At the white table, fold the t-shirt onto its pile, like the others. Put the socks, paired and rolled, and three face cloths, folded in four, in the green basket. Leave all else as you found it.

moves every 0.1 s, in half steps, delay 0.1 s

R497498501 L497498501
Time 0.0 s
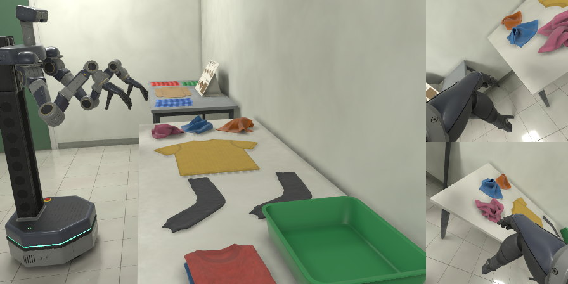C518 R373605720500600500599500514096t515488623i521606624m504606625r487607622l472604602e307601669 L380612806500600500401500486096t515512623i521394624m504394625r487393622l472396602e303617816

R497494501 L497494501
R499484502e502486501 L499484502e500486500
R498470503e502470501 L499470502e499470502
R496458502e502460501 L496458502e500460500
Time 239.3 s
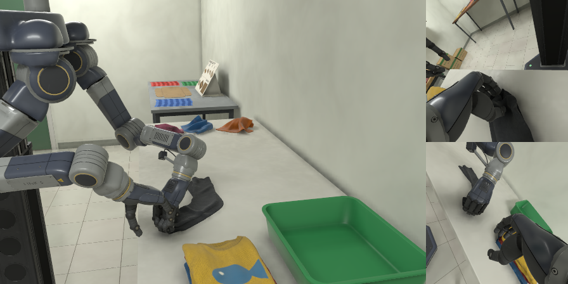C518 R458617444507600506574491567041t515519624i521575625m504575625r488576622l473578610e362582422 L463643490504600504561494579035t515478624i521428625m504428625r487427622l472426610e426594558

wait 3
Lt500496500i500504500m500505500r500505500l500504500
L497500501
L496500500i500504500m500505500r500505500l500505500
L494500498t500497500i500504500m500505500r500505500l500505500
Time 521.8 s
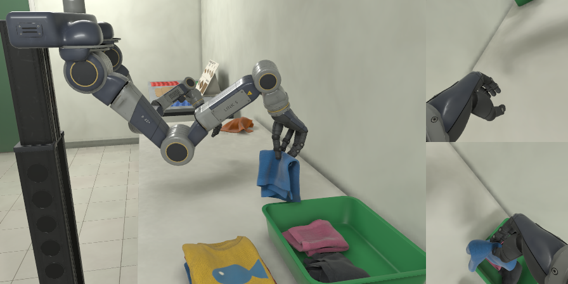C518 R546589490485599493587516546005t506526624i522545624m502550627r487548623l473549610e474581489 L493621648500600500409500542029t515475624i521431626m504431625r487430622l472428609e426597607

R520504442498522499500
R518504445498522499500
R516506449500520500500
R515506455500518500500
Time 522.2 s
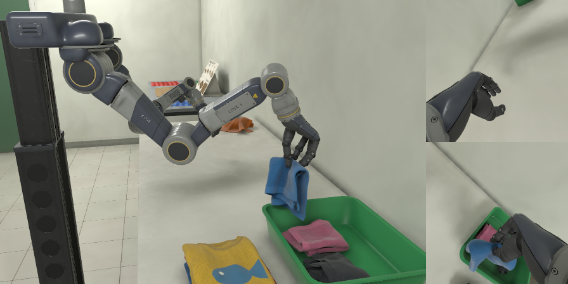C518 R552590476483598496594517528005t505526624i522544623m502550627r487548623l473549610e476579484 L493621648500600500409500542029t515475624i521431626m504431625r487430622l472428609e426597607

R513504461498516499500
R510502473498512499500
hold
hold
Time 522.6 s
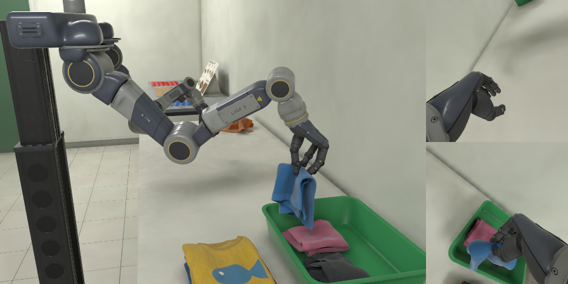C518 R555592467483598498597517517005t505526624i522544623m502550627r487548623l473549610e477577481 L493621648500600500409500542029t515475624i521431626m504431625r487430622l472428609e426597607

hold
hold
hold
hold
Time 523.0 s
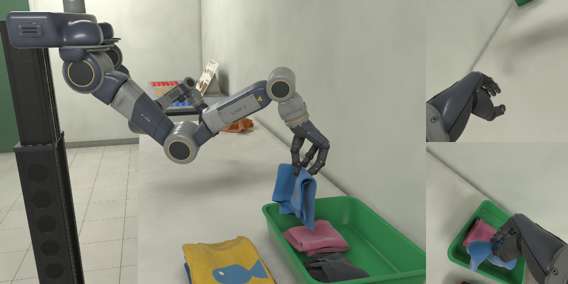C518 R555592467483598497597517516005t504526624i522544623m502550627r487548623l473549610e477577481 L493621648500600500409500542029t515475624i521431626m504431625r487430622l472428609e426597607

hold
hold
hold
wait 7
R498518496501502503500
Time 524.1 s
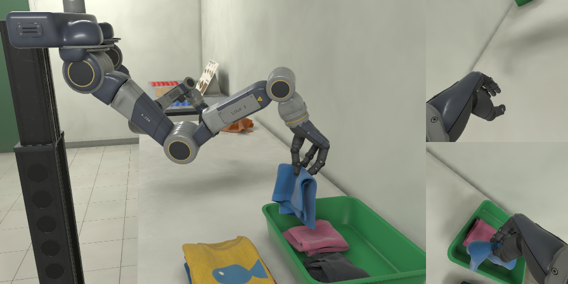C518 R555592467483598497597517517005t504526624i522544623m502550627r487548623l473549610e477577481 L493621648500600500409500542029t515475624i521431626m504431625r487430622l472428609e426597607

R498540492498502506500
R499548490497502508500
R501546491498500506500t513533490
R508546495498500506500
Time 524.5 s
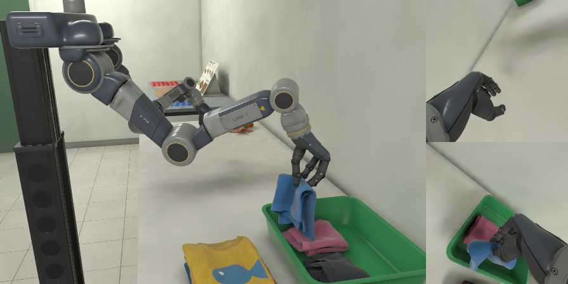C518 R555600465478598497596522515005t504526624i522544623m502549626r487548623l473549610e476578481 L493621648500600500409500542029t515475624i521431626m504431625r487430622l472428609e426597607

R514546500498500506500
R516546501498500506500
R518546502500502504500
R524544503
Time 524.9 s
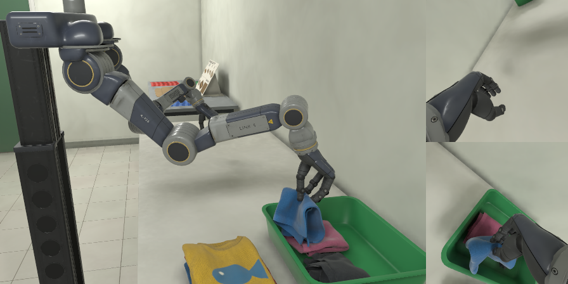C518 R558611465473596496595527516005t504526624i522544623m502549626r487548623l473549610e477578480 L493621648500600500409500542029t515475624i521431626m504431625r487430622l472428609e426597607

R529544502
R531542503499500497500
R530540505
R518522502499500497500
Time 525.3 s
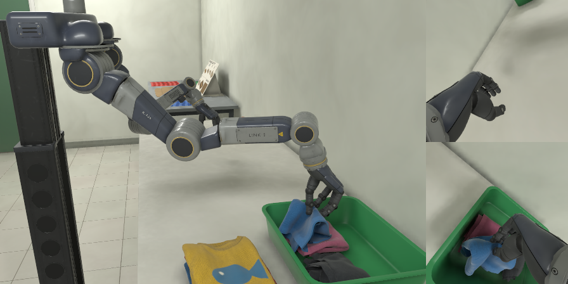C518 R565621466473596496595527516005t504526624i522544623m502549626r487548623l473549610e479574479 L493621648500600500409500542029t515475624i521431626m504431625r487430622l472428609e426597607

hold
R497498501
hold
hold
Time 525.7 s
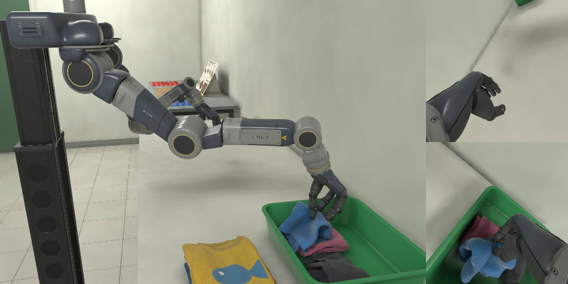C518 R567623466474597496595526516005t504526624i522544623m502550626r487548623l473549610e481572478 L492621648500600500409500542029t515475624i521431626m504431625r487430622l472428609e426597607

hold
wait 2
R511512502502500494500
R526526504502500489500
R532530506502500489500
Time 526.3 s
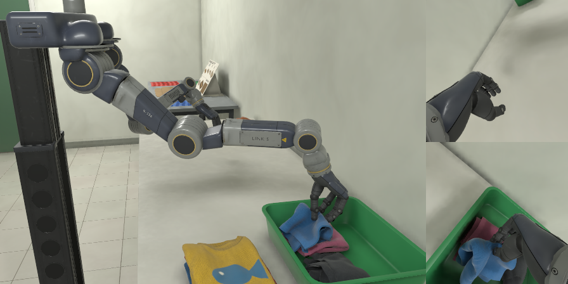C518 R569625467477597496596523516005t504526624i522544623m502550627r487548623l473549610e481572478 L492621648500600500409500542029t515475624i521431626m504431625r487430622l472428609e426597607

R532528506501500487500
R526522504501500487500
R519516503501502487500
R518514502502502485500
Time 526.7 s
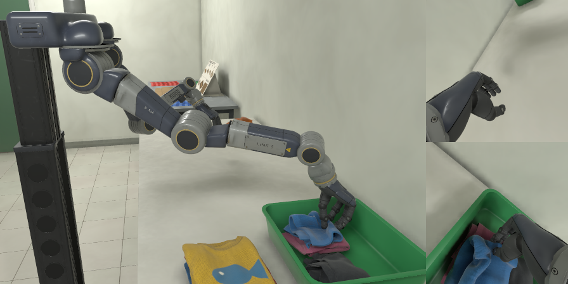C518 R576631468484599497597516517005t504527624i522544623m502550627r487549623l473549610e483568477 L493621648500600500409500542029t515475624i521431626m504431625r487430622l472428609e426597607

R513516501502500485500
R507510500
hold
hold
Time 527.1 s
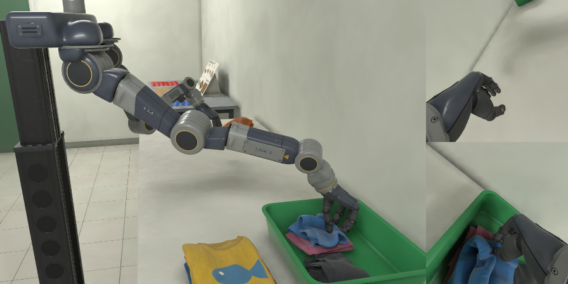C518 R580634468493600499598507516005t504527624i522544623m502550627r487549623l473549610e483569477 L492621648500600500409500542029t515475624i521431626m504431625r487430622l472428609e426597607

hold
R497500501t513531490i498491496m503490495r500499499l499501500
Rt512519495i499503500m502501497r500508500l499506501
R497500501501500498500t511501500i501521503m501514499r499523502l497520501
Rt510490500i502529501m500520498r500523500l500528500
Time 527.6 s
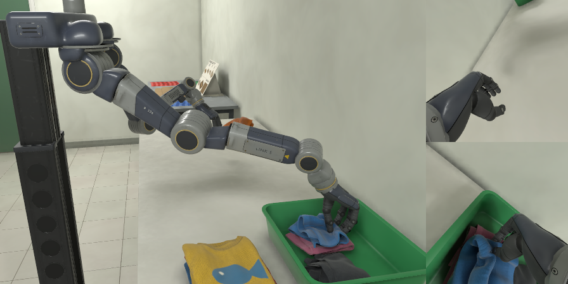C518 R580634468493600499598507516008t505528624i519549625m504554627r487554623l472553610e483568476 L492621648500600500409500542029t515475624i521431626m504431625r487430622l472428609e426597607

Rt509487500i501524499m500516498r501515498l501521499
Rt505487500i500515499m500515499r502508497
R496496500502500497500t503491500i500505500m500507500r501505499l501503499
R494494498502500494500t502494500r500503500
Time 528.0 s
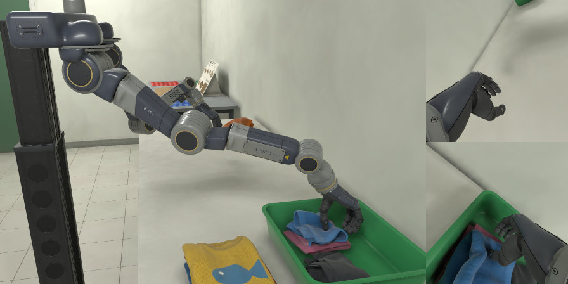C518 R580634468494600499598506516044t516517624i521577625m504576625r488575622l472578610e483569477 L493621648500600500409500542029t515475624i521431626m504431625r487430622l472428609e426597607

R493494500502500494500t501496500i500499500
R493494500502500494500
R494494498502500494500t500499500i500499500
R494494498500500496500t500500501
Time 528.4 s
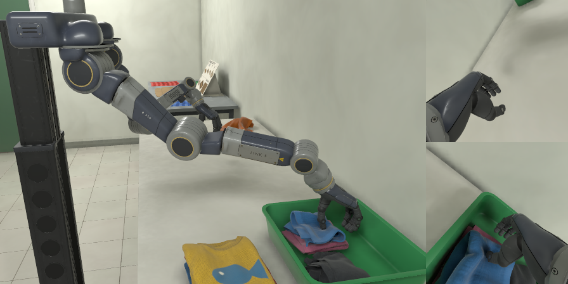C518 R580633468498600500599501517048t517514624i521577625m504577625r487577622l473578609e480573478 L493621648500600500409500542029t515475624i521431626m504431625r487430622l472428609e426597607

Rt499501501
hold
R498498499501500498500t499501500
Rt499501500
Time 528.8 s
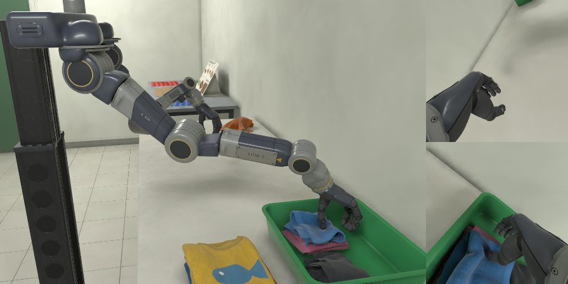C518 R579632468500600500599500517046t516515625i521576625m504577625r487577622l473578609e479575479 L493621648500600500409500542029t515475624i521431626m504431625r487430622l472428609e426597607

hold
Rt498502500
hold
R495498504
R487498509500500496500t499502500
R481498514500500493500
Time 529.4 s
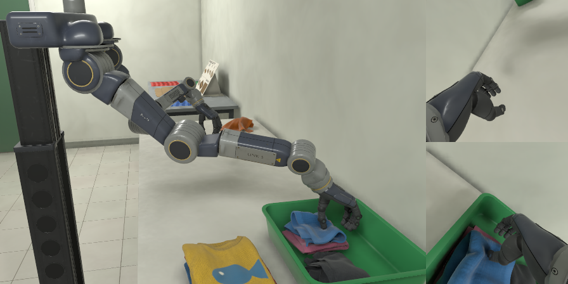C518 R579632469501600501599499516044t514517624i521576625m504577625r487577622l473578609e478576479 L493621648500600500409500542029t515475624i521431626m504431625r487430622l472428609e426597607

R479498515500502493500
R480496516t501500500
R481494514499500497500t501499500
R484492514
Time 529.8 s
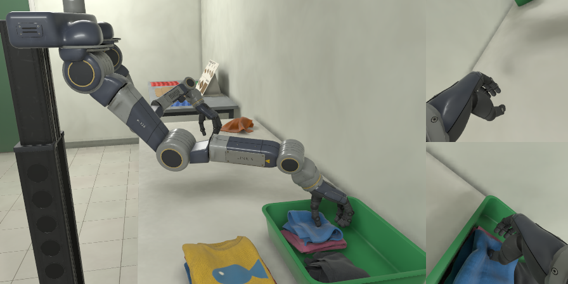C518 R575632472505600500599495516042t514519624i521576625m504577625r487577622l473578609e472583482 L492621648500600500409500542029t515475624i521431626m504431625r487430622l472428609e426597607

R485492516501500498500t502498500
R485484512
R489472502501500503500
R493462496500500507500
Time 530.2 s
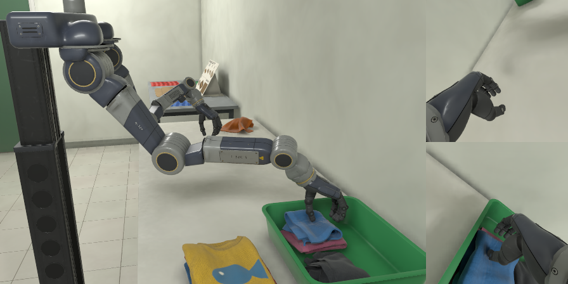C518 R573630475507600500599494516043t515518624i521576625m504577625r487577622l473578609e469586485 L493621648500600500409500542029t515475624i521431626m504431625r487430622l472428609e426597607

R495458492499500509500
R492454490498500511500t499500500
R489448484498500515500
R488444478496500517500
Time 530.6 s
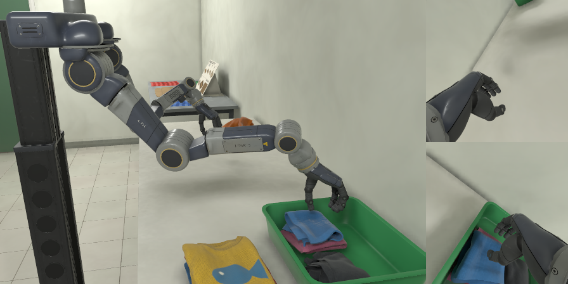C518 R571620473498600499599502516044t515517624i521576625m504577625r487577622l473578609e472583484 L493621648500600500409500542029t515475624i521431626m504431625r487430622l472428609e426597607

R487444475496500517500
R488452478498500515500
R493474488
hold
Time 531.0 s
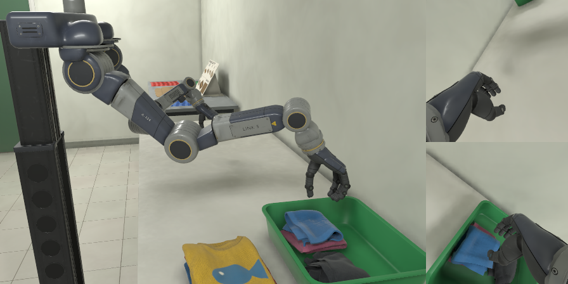C518 R568609469488599497598513515044t515517624i521576625m504577625r487577622l473578609e478577482 L493621648500600500409500542029t515475624i521431626m504431625r487430622l472428609e426597607

hold
R497498501
R490496505500498500500t500505500i500495500m500495500r500495500l500496500 L502498494500498500500
R475488517500492500500 L508498479500494500500
R460482529501486498500t500505500i500495500m500495500r500495500l500495500 L517498466500490500500
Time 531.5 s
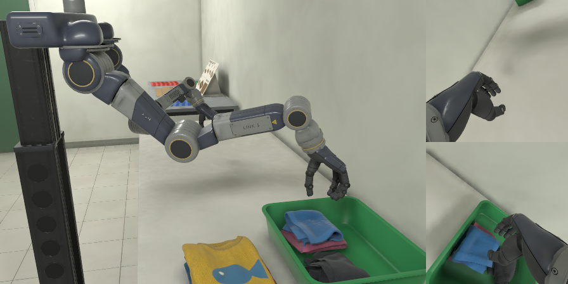C518 R568608469487599497598514516042t515518624i521575625m504576625r487575622l473577609e478576482 L493621648500600500409500541029t515475624i521431626m504431625r487430622l472428609e426597607

R449482539502482497500t500504500i500497500m500496500r500497500l500496500 L523496460500488500500
R444486547504482498500t501505499i500497500m500499500r500498500 L527496453500486500500
R440490557504480498500t500501500i500499500m500499500e466532528 L531496448500484500500
R436494563502476497500t500505499i500497499m500498499 L531498444500482500500
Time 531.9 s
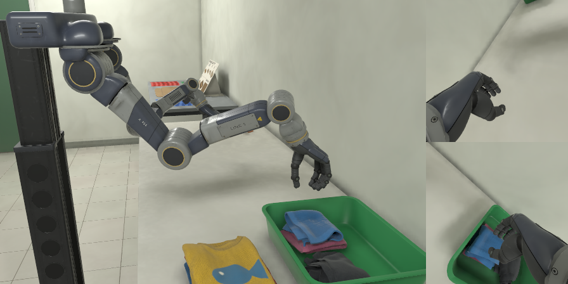C518 R558605477489599497595511528030t515524624i521569625m504570625r487570622l472572609e471583485 L498621639500600500406500533029t515475624i521431626m504431625r487430622l472428609e425599602

R433496569502476497500t500499500i501500500m500499500 L535496442501480498500
R433500571504476498500i500501500 L535496437499480497500
R434506574504474498500t500498501 L536494435498480499500
R434508574504474498500 L538496436500482500500
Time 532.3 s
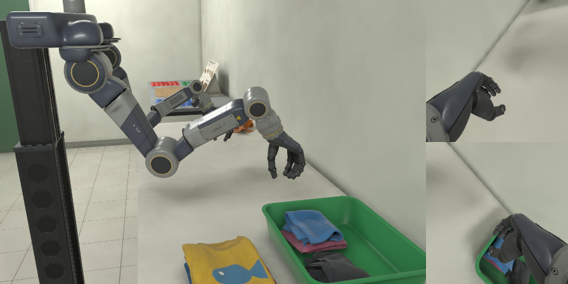C518 R544604492493600497589508545028t515525624i521568625m504569625r487570622l472572609e461591490 L506620626500600500402500519029t515475624i521431626m504431625r487430622l472428609e422601596

R436510575504474498500 L537496438500482500500
R438512575502476497500 L536496440500480500500
R440514571502476497500 L535494442501482498500
R444514566504478498500 L531496444501482498500
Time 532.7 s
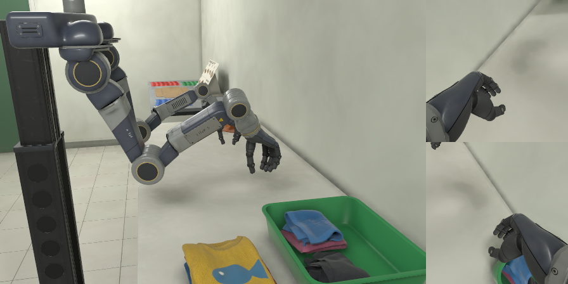C518 R530607509496600498579504562029t515525625i521569625m504569625r487570622l472572609e450597493 L515620612500600500400500504029t515475624i521431626m504431625r487430622l472428609e423601592

R450512560504480498500 L528496449500484500500
R456512555502482497500 L526496455500486500500
R463510547501484498500 L522496462498488499500
R471508534503488499500 L517498470498490499500
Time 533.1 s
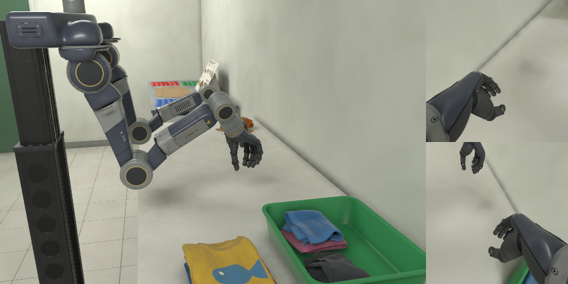C518 R520609522499600499569502572029t515525625i521569625m504569625r487570622l472572609e441601492 L521619602500600500400500493029t515475624i521431626m504431625r487430622l472428609e426600590

R484504518
hold
L497498501
hold
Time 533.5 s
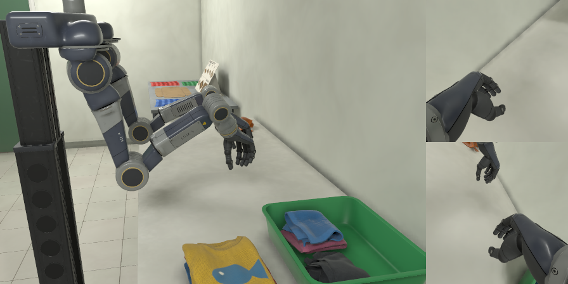C518 R515611528499600500564500577029t515525625i521569625m504569625r487570622l472572609e439602492 L524619597500600500401500487029t515475624i521431626m504431625r487430622l472428609e427599589

hold
hold
R499500497
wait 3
B500503500
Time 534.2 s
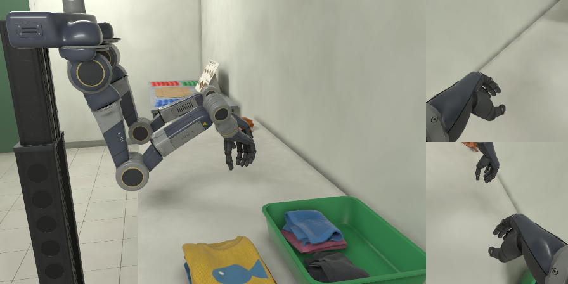C518 R515611528499600500564500577029t515525625i521569625m504569625r487570622l472572609e439602492 L524619597500600500401500487029t515475624i521431626m504431625r487430622l472428609e427599589

B500508500
B501515500
B501522500
B501528499
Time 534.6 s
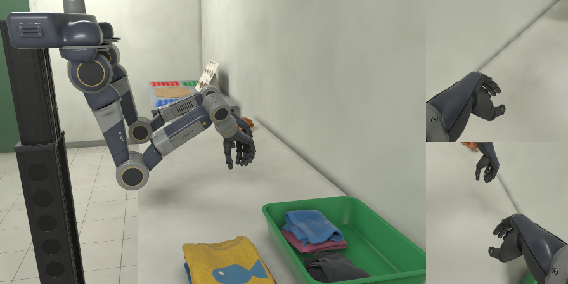C518 R515611529499600500564500577029t515525625i521569625m504569625r487570622l472572609e438602496 L524618599500600500401500487029t515475624i521431626m504431625r487430622l472428609e427599592

B502534499
B502540500
B502546500
B502550499
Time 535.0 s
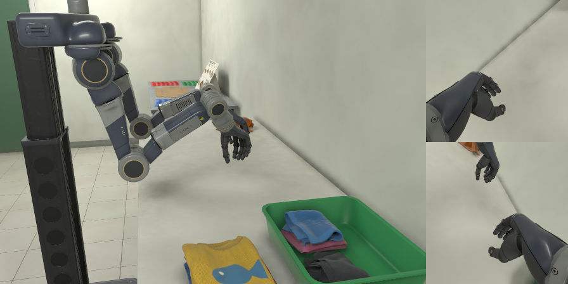C518 R513611545499600500564500577029t515525625i521569625m504569625r487570622l472572609e436602510 L521619615500600500401500487029t515475624i521431626m504431625r487430622l472428609e425599607

B503554499
B503558500
B503562500
B503565499
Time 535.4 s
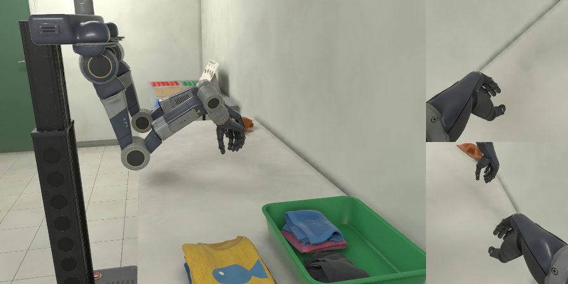C518 R510611569499600500564500577029t515525625i521569625m504569625r487570622l472572609e433602534 L518619638500600500401500487029t515475624i521431626m504431625r487430622l472428609e422599631

B503567499
B504568499
B504568500
B503568500
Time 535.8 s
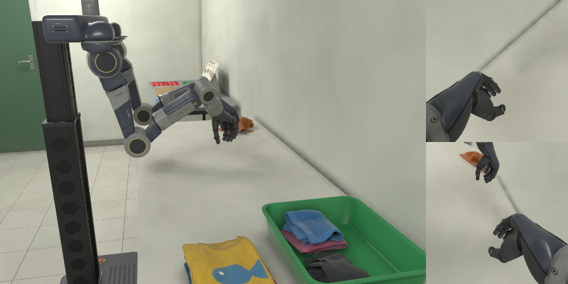C518 R505611599499600500564500577029t515525625i521569625m504569625r487570622l472572609e429602563 L514619668500600500401500488029t515475624i521431626m504431625r487430622l472428609e418599660

B503568499
B504567499
B503566499
B503563500
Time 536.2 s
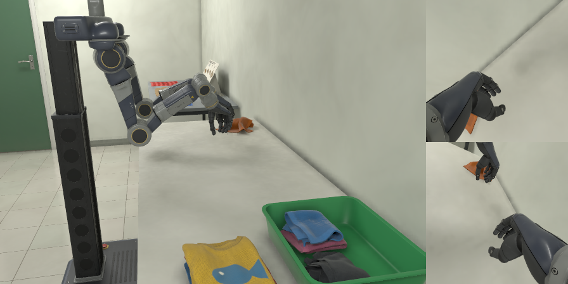C518 R502611629499600500564500577029t515525625i521569625m504569625r487570622l472572609e425602593 L511619698500600500401500488029t515475624i521431626m504431625r487430622l472428609e414599690

B503559500
B503555499
B502552499
B502547499
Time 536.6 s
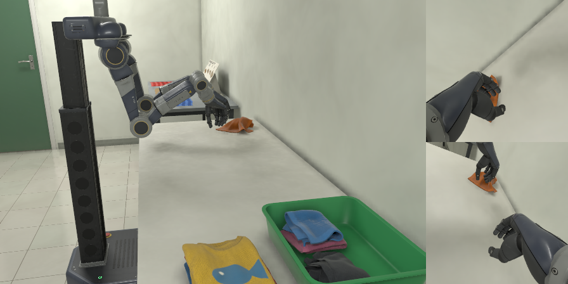C518 R498611656499600500564500576029t515525625i521569625m504569625r487570622l472572609e421602620 L507619725500600499401500488029t515475624i521431626m504431625r487430622l472428609e411599717

B502542500
B502536500
B501530500
B501523499
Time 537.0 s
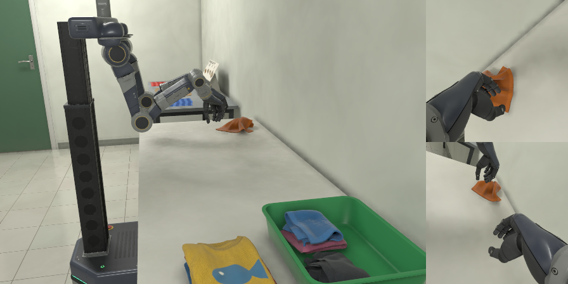C518 R495611675499600500565500576029t515525625i521569625m504569625r487570622l472572609e419602639 L505619744500600499401500488029t515475624i521431626m504431625r487430622l472428609e408599736

L499498494 B501517500
B501511500
hold
hold
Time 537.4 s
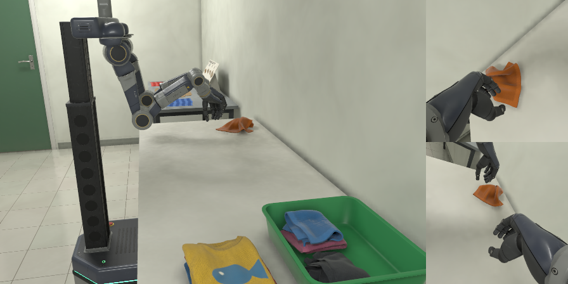C518 R494611682499600500565500576029t515525625i521569625m504569625r487570622l472572609e418602647 L504619752500600499401500488029t515475624i521431626m504431625r487430622l472428609e407599744

hold
hold
hold
hold
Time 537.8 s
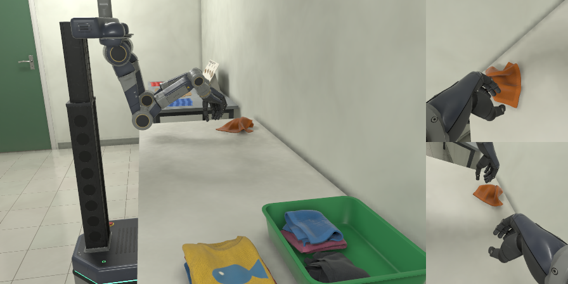C518 R495611682499600500565500576029t515525625i521569625m504569625r487570622l472572609e418602647 L504619751500600500401500488029t515475624i521431626m504431625r487430622l472428609e407599744

L503514499501490498500
L505528496501478498500
L506532494501474498500
L508530495502474497500
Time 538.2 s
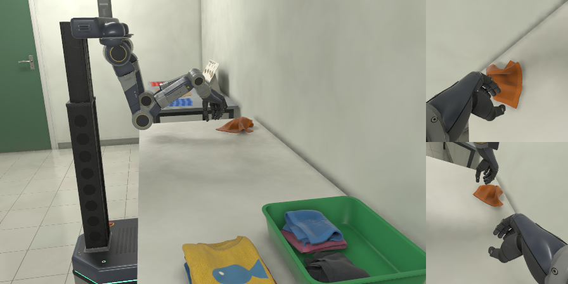C518 R495611682499600500565500576029t515525625i521569625m504569625r487570622l472572609e418602647 L505622751500600500402500480029t515475624i521431626m504431625r487430622l472428609e406600743

L507532497500474496500
L507532497499474497500
L507532497501474498500
L507532497501476498500
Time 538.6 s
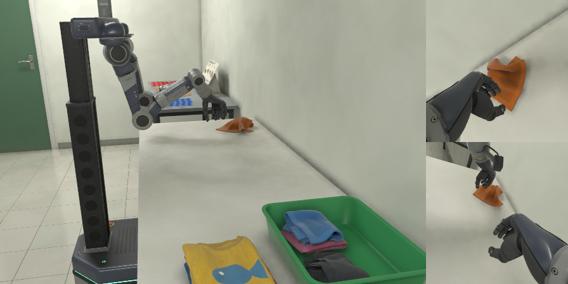C518 R495611682499600500565500576029t515525625i521569625m504569625r487570622l472572609e418602647 L507629750502600501408502461029t515475624i521431626m504431625r487430622l472428609e405600741

L507534497501486498500
L504534498
L501536498
L500534500
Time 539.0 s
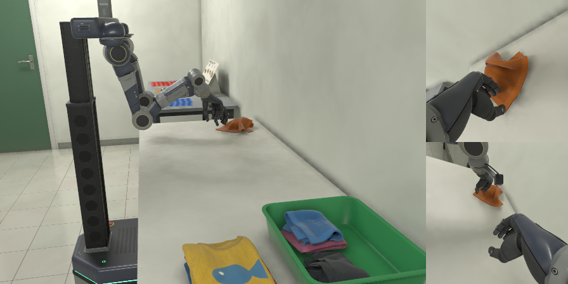C518 R495611682499600500565500576029t515525625i521569625m504569625r487570622l472572609e418602647 L508637750503600502413503450029t515475624i521431626m504431625r487430622l472428609e406600740

L499520502
hold
hold
hold
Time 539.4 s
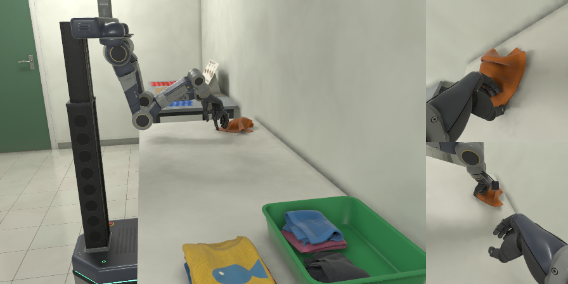C518 R495611682499600500565500576029t515525625i521569625m504569625r487570622l472572609e418602647 L509642750503600502413503451029t515475624i521431626m504431625r487430622l472428609e405600740

L498500499
L498502499
L498502499
L498502499
L498504499
Li501500500
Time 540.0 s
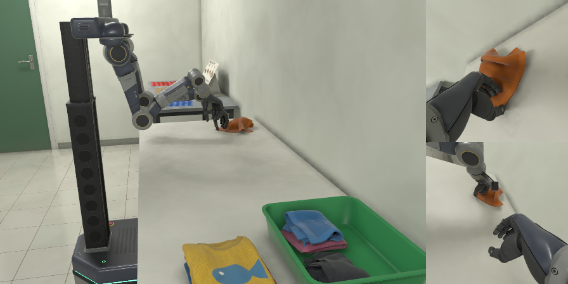C518 R495611682499600500565500576029t515525625i521569625m504569625r487570622l472572609e418602647 L509643750503600502413504451029t515475624i521431626m504431625r487430622l472428609e405600740

hold
Lm500500501
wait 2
L497504501t500495500i500505500m500506500r500505500l500505500
hold
Lt500495500i500505500m500506500r500505500l500505500
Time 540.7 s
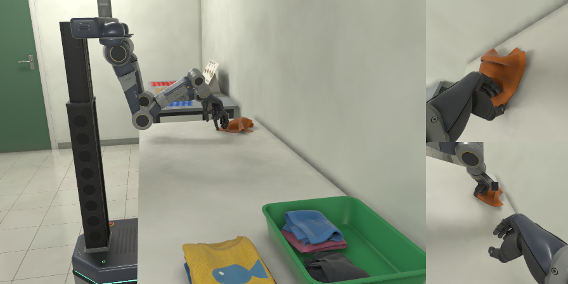C518 R495611682499600500565500576029t515525625i521569625m504569625r487570622l472572609e418602647 L509643750503600502413504451024t515473624i521434626m504434626r487433622l472431609e405600740

Lt500496500i500505500m500506500r500505500l500506500
L496506500t500496500i500505500m500506500r500505500l500506500
Lt500496500i500505500m500506500r500505500l500506500
Lt500495500i500505500m500506500r500505500l500506500
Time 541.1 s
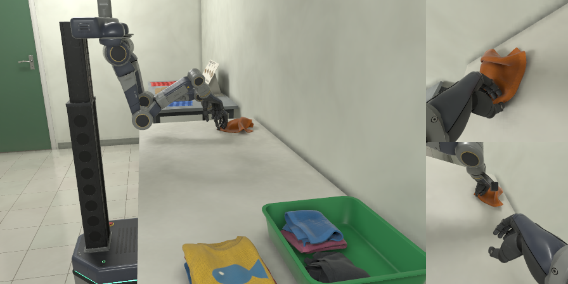C518 R495611682499600500565500576029t515525625i521569625m504569625r487570622l472572609e418602647 L509643750504600502413504451012t515468624i521440625m504441626r487439622l472438609e405600740

Lt500495500i500505500m500505500r500505500l501506500
Lt500495500i500505500m500506500r500505500l501506500
Lt500494500i500505500m500506500r500505500l500506500
L496508500t500493499i500506499m500506499r500505500l500506500
